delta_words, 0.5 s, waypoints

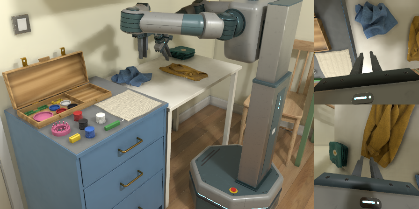R 86 705 2080, 34 84 43, -48 55 -68, 24. L -75 576 1714, 0 100 0, 63 0 78, 26. Base. Camera 1548, 0 46 89, 100 -1 0

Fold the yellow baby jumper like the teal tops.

R right 1 up 7 near 2 tipnear 2 ccw 1 L right 0 tipaway 0 B500500500
